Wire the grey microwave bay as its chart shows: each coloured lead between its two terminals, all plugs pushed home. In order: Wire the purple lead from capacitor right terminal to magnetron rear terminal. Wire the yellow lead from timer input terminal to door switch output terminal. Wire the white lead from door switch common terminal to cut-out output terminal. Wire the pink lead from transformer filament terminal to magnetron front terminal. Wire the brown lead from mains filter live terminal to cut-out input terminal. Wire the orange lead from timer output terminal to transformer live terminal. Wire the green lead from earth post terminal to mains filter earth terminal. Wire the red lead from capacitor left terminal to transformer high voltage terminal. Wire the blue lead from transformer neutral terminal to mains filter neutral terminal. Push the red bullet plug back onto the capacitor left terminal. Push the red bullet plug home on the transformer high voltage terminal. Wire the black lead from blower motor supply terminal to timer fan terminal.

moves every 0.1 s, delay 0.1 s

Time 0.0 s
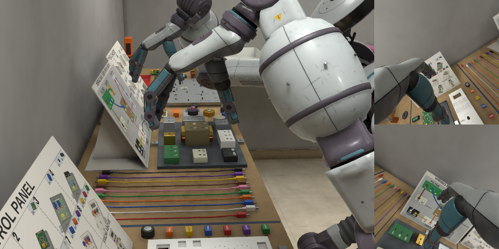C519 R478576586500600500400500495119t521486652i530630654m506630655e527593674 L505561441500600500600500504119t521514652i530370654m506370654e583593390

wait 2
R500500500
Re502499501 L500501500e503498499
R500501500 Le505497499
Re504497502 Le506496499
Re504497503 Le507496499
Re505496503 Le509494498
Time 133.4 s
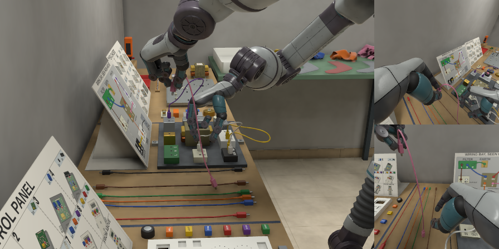C519 R513608538496584446400501509011t522536653i523581655m509554593e591586668 L493562508519586547592501461000t522455653i524428655m509445582e581458408

R488509505495484494500
R486509505495483494500e486474515
R486510505494483493500e483475511
R486509505495484492500
R486510505496484492500
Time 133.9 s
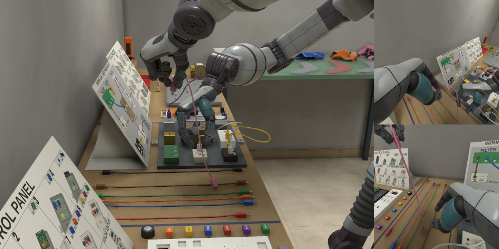C519 R508613540522578442403512479011t522536653i523581655m509554593e584574674 L493562508519586547592501461000t522455653i524428655m509445582e581459409

R485509504496483492500
R486510503496483491500 L500500500
R490511499497484491500
R495512492498485492500
R506512483499489495500
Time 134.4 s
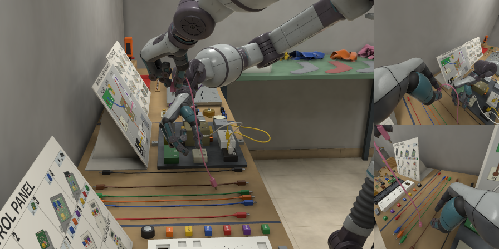C519 R503618541548570447415523453011t522536653i523581655m509554593e575571669 L493562508519586547592501461000t522455653i524428655m509445582e581458409

R517512476500494497500e493506486
R519513479
R514512486
R508509493
hold
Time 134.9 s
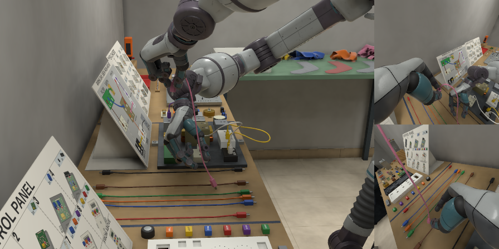C519 R510624532557567453422527444011t522536653i523581655m509554593e572575661 L493562508519586547592501461000t522455653i524428655m509445582e581458408

hold
hold
R504509497497500498500
R509517493495500496500
R513520490495500496500
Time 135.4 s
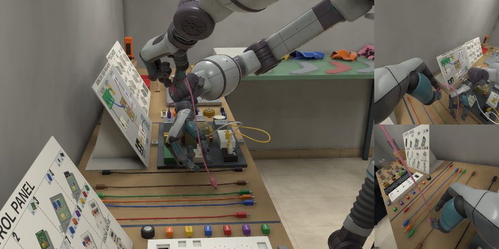C519 R511627530558565451422527443011t522536653i523581655m509554593e574578660 L493562508519586547592501461000t522455653i524428655m509445582e581459408

R512516489497500498500
R511513491499500499500
R509510493
R506506495
R503503497
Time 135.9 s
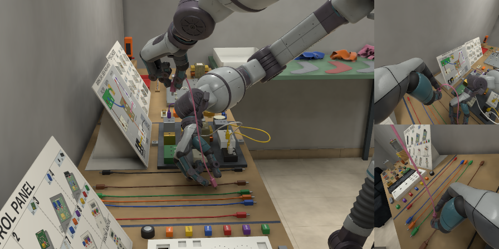C519 R517634526560561449423528442011t522536653i523581655m509554593e576583657 L493562508519586547592501461000t522455653i524428655m509445582e581459408

R501502499
hold
hold
hold
Rt499502500i500497500
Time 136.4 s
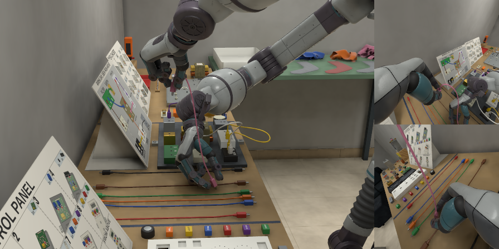C519 R518635525560561449423528442011t522536653i523581655m509554593e577583657 L493562508519586547592501461000t522455653i524428655m509445582e581459408

Rt499504500i500495500
Rt500504500
Rt500503500i500495500
Rt500503500i500495500
Rt500503500i501495500
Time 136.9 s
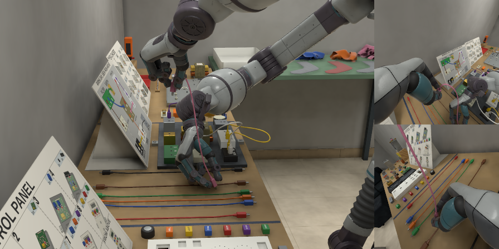C519 R518635525560561449423528442004t521540653i524575655m509554593e577583657 L493562508519586547592501461000t522455653i524428655m509445582e581459408

Rt500503500i501494500
Rt500504500i500496500
Rt501504499i501494498m500500499
Rt501510497i502489496m500500496
Rt502515495i503484494
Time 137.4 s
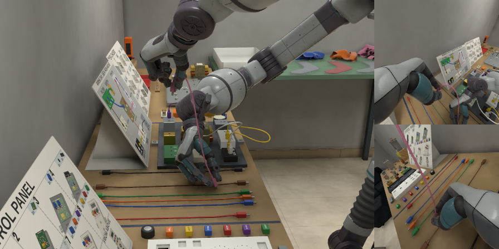C519 R518635525560561449423528442000t521542653i524570655m509554593e577583657 L493562508519586547592501461000t522455653i524428655m509445582e581459408

Rm500500496
Rt502516495i503484494m500500496
Rm500500496
Ri502484494m500500496
hold
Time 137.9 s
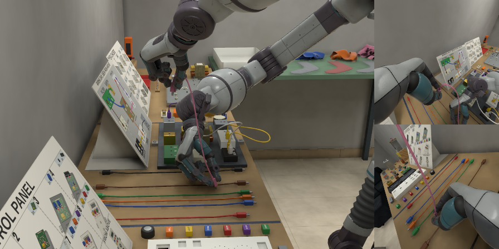C519 R518635525560561449423528442000t521543653i526570655m509554586e577583657 L493562508519586547592501461000t522455653i524428655m509445582e581459408

Rm500500496
R500493500
R501481501500501500500m500500496
R501468504500503502500
R502460510501507505500m500501498
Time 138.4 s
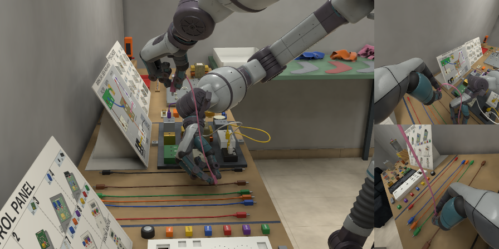C519 R518630525559562448422527443000t521543653i524570655m509554580e576580660 L493562508519586547592501461000t522455653i524428655m509445582e581459408

R504460514503510508500e508479531
R505466516503512509500e512481531
R505473516503513510500
R505477516504513509500 L500501500499500500500
R505477515505513509500
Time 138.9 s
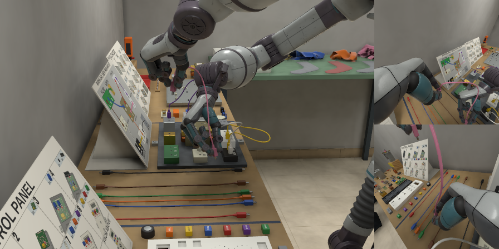C519 R519613532540571442410518460000t521543653i524570655m509555579e581573673 L493562508519586547592501461000t522455653i524428655m509445582e581459408

R505477514505513509500
R505478514506513509500
R504478514506513508500
R503480513506512507500
R503485510506510506500
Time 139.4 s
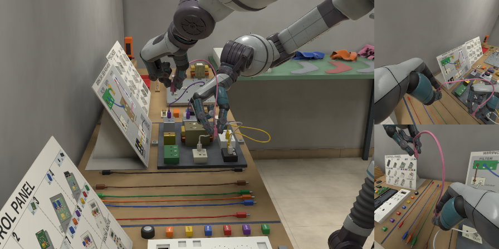C519 R520601540513581443401505485000t521543653i524570655m509555579e589573679 L493562508519587546592501461000t522455653i524428655m509445582e581458409

R502490506504507504500
R501497503
hold
hold
hold
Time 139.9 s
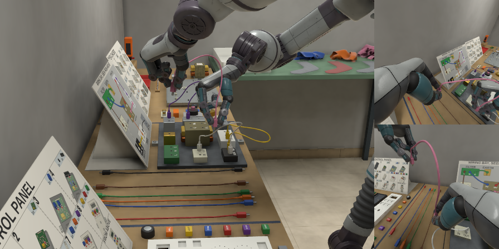C519 R520597544502584446400499495000t521543653i524570655m509555579e591574679 L493562508519587546592501461000t522455653i524428655m509445582e581458409

Rt504516495m500501499 L505508502503498503500
L511517505507495506500
L517526507510492508500t501493498
L520529509511491510500t501492498i501507498
L522532510511491511500t501491498i501509498m500499498e513560469
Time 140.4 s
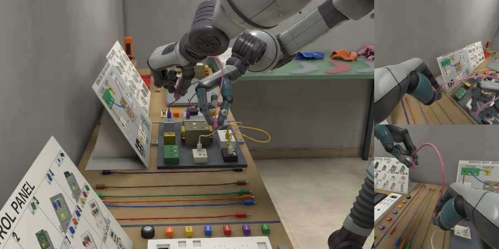C519 R520597544502584446400499495000t521543653i524570655m509556578e591574679 L498569511507583556594513469000t522455653i524428655m509445582e584469401

L521532510511491511500t501489497i502510497e515569470
L518528508509492510500t501488497i502512497m500499497e515566476
L515521507508494510500t501488496i502512496e515557482
Rt502516495 L511516504505496506500e510539489
R500500500 Le505518495
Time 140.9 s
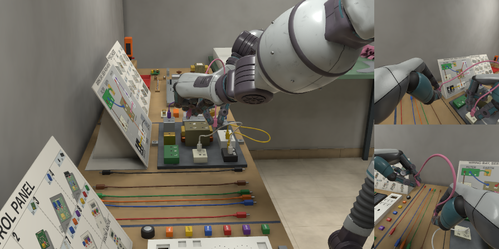C519 R520597544502584446400499495000t521543653i524570655m509556578e591574679 L506583516485573567593533485000t521455653i524428656m509444579e590498391

Lt502492498i501509498
L500501501501500500500t502495499i501506499
Lm500501502
Lt501494498
Lm500501503
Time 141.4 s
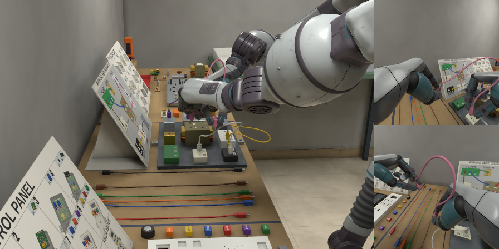C519 R520597544502584446400499495000t521543653i524570655m509556578e590574679 L507584517484571568593534487000t522455653i524428656m509444579e590499391

hold
hold
L500499500
hold
hold
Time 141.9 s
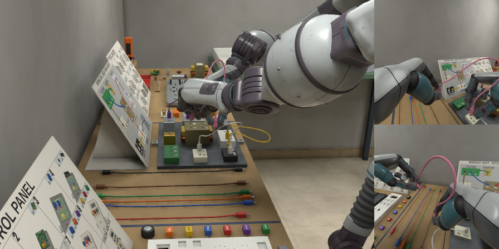C519 R520597544502584446400499495000t521543653i524570655m509556578e590574679 L507583517484571568593534487000t522455653i524427656m509445582e590499390

hold
hold
Le506510497
Le510518494
Lt501493498e511521493
Le511521494
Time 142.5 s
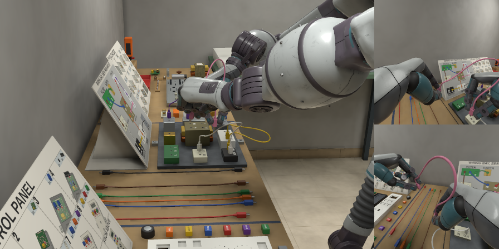C519 R520597544502584446400499495000t521543653i524570655m509556578e590574679 L506583517484571568593534486000t522455653i524427656m509445582e592503389

Le511520495
Le510518496
Li501507498e509520496
Lt501494499e509519496
Le509518497
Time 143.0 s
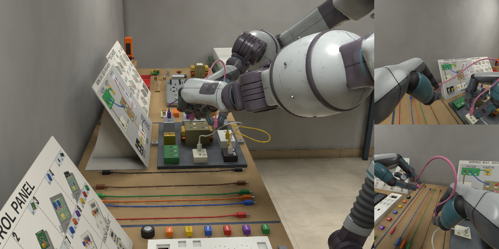C519 R520597544502584446400499495000t521543653i524570655m509556578e590574679 L507583517484571568593534486000t522455653i524428656m509445582e598514386

Le509517498
Lt501493498i500506498e509517498
Le508517499
Le508517499
Le508517499
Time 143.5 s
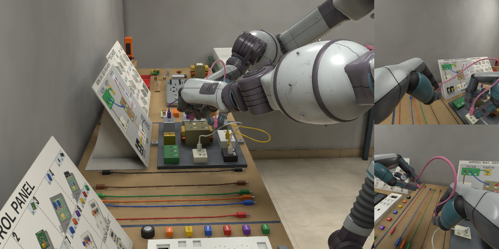C519 R520597544502584446400499495000t521543653i524570655m509556578e591574679 L507583517484571568593534486000t522455653i524427656m509445582e602523386

Le508517499
Le507517500
Le508516500
Le508517501
L500501500e508518501
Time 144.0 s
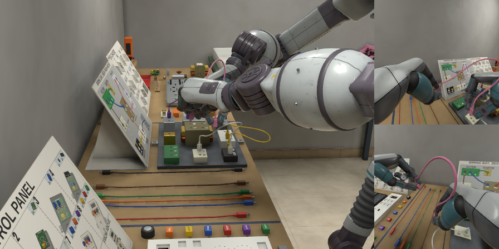C519 R520597544502584446400499495000t521543653i524570655m509556578e590574679 L507583517484571568593534486000t522455653i524427656m509445582e605529385

Le508518501
Le508518502
Le508518502
Le508519503
Li501507498e508520503
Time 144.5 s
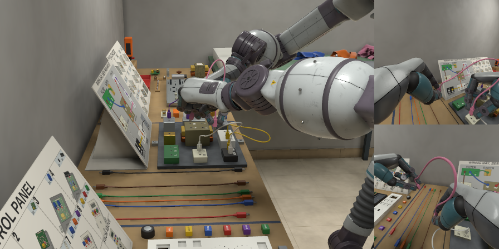C519 R520597544502584446400499495000t521543653i524570655m509556578e590574679 L507583516484571568593534486000t522455653i524427656m509445582e609538386

Le509520504
Le509521505
Le509522505
Le509524506
Le510525508
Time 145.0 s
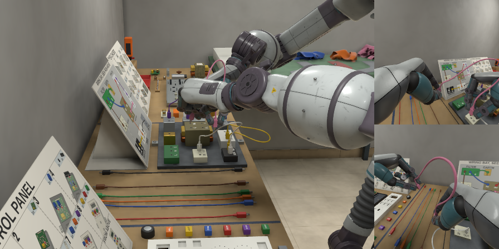C519 R520597544502584446400499495000t521543653i524570655m509556578e590574679 L507583517484571568593534486000t522455653i524427656m509445582e615551389

Le511525509
L500501500e510525510
Le507518507
hold
hold
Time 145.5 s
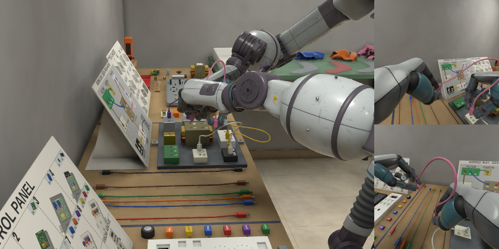C519 R520597543502584446400499495000t521543653i524570655m509556578e591574679 L507583517484571568593535486000t522455653i524427656m509445582e619561392

hold
hold
R499496513501502500500 L501502513500501499500
R498492528501505500500e510484521 L501504527500502497500
R496493543500507500500e520476531 L502506543500504495500
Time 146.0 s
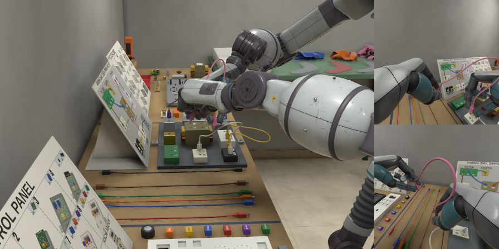C519 R520596547501585447400499497000t521543653i524570655m509556578e591573680 L507584520485571569593533485000t522455653i524427656m509445582e618562393

R496497552499507500500e528472536 L502506553499505495500
R495498557500508500500e532468537 L502506557499506495500
R496500557500508499500e532466535 L503507556500506494500
R495498555500508500500e532463532 L503505554500505494500
R496501555500508499500e531461529 L503507553499505494500t500492498i501508498m500499499
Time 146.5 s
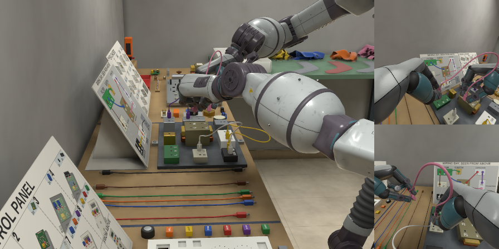C519 R517594578493585447401500513000t521543653i524570655m509556578e609554702 L509588551501572569594522475000t522455653i524427656m509445582e598576413

R496499556500508500500e531458527 L502505554499505495500t501493498i501507498
R496500556501508500500e529457524 L503507555499505495500t501492498i501508498
R496500556501508500500 L503507555499505495500t501493498i501507498
R495499556500509500500 L502506554499505495500t501492498i501508498
R495501556500509499500 L502507554498506495500t501491497i501510497m500500499e470505544
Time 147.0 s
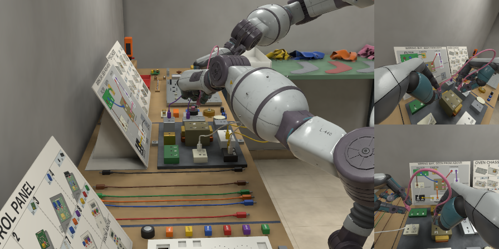C519 R515594605486585449404499526000t521543653i524570655m509556578e621535712 L511591577514573567593514466000t522455653i524427656m509444581e585582431

R495503555500509500500 L503508555498506494500i502511497m500500498e471503545
R496508554500509500500 L503511554498505494500t502489497i502512496e475503546
R497517551500509500500 L503518551498505495500t502488497e481504544
R497530539501508500500 L502527538499504496500t502488496i502512496m500500499e490506533
R499543524501506500500 L501536523499503497500
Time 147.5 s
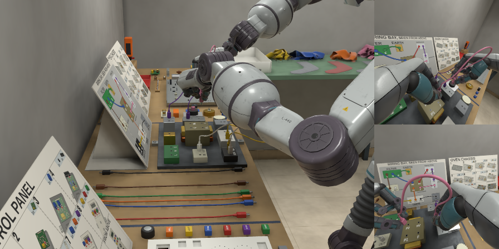C519 R512599633478585452409500542000t521543653i524570655m509556578e632514717 L513598605528573562590503456000t522455653i524428656m509444580e571585455

R500544510500504500500 L500539509
R500535503 L499532503
R500519500501501500500 L500519499500500500500t501490497i501510497
R501507499 Lt501494499i501507498
L500500499m500500501
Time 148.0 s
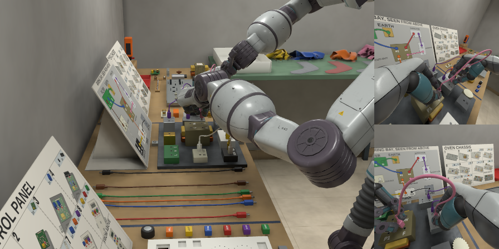C519 R512616638476585453411500546000t521543653i524570655m509556578e631523716 L514613609532573561589500454000t522455653i524428656m509444579e572589462

Li501506498m500500502
Lm500501503
hold
R499499500
hold
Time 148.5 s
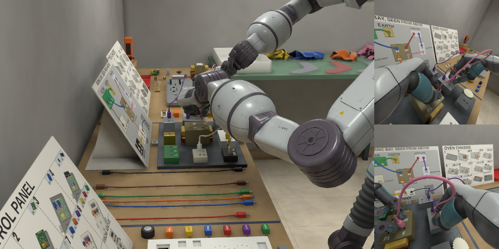C519 R512616638476585454411500546000t521543653i524570655m509556578e631523716 L514613609531573561589500454000t522455654i524427656m509445582e572589462

hold
hold
R498502499497500499500 L499501501499500499500t502492497i501509498
R497504498495500497500 L499502501t502491497m500499499
R498506498496500498500 L499504501499500499500m500499498
R500508499498500499500 L500505500
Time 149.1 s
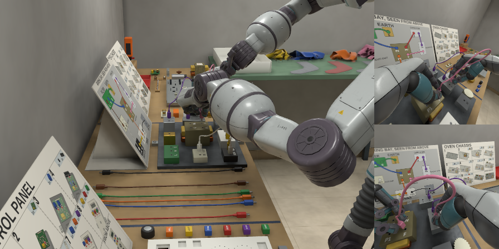C519 R511617637477584451411503546000t521543653i524570655m509556578e631524716 L513613609532573561589499454000t522455653i524427656m509445582e572589462

R501507499 L501504500
R500504499 L501503500
R500503500 L500503500
R500504500 L500503500m500500499
R500504500 L500504500
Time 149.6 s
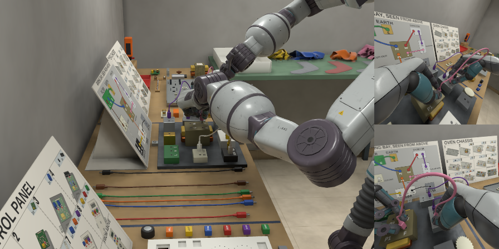C519 R511620637478583449411505546000t521543653i524570655m509556578e630527716 L513616609532573560589498454000t522455653i524427656m509444580e572589462

R500504499 L500504501
R500505499 L500505501
R499506500 L500506500t501490497i502511496
R499506500 L500507500t501488497i502513496
R500507500 L500507501t501487496i503514495
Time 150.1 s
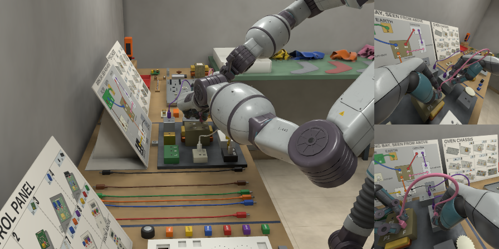C519 R511621637478583449411505546000t522543653i524570655m509556578e630528715 L513617609532573560589499454000t523454653i524428656m509444579e573590463

R500508500 L501507501t501485495i503515495
R499508500 L501507501t501484494i503517494
R499506500 L500504501t501483494i502518494
R500503500 L500501501
L500500501
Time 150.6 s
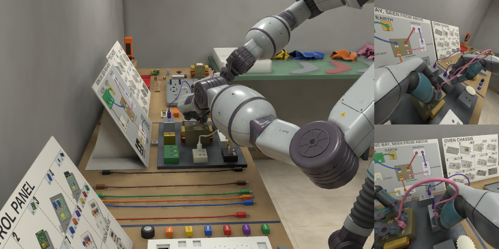C519 R511622637478583449411504546000t522543653i524569655m509556578e630528715 L514619609532573561589499454000t522454653i525428656m509444579e573590463

hold
hold
Lt501492497i501509497
L500500500t501500500i500501500
L500500500501500500500t500501500i500499500
hold
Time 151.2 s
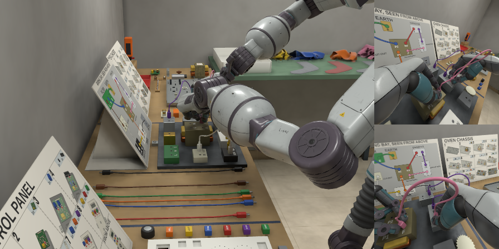C519 R511622637478583449411505546000t521543653i524569655m509556578e630528715 L514618609532573560589499454000t522455653i524427656m509444579e574590463

Lt500501500i500499500
L500500501
L500500503t501505500i500496499m500500501
L501500504t500505500i499495499m500499504
Li499497499m500500506
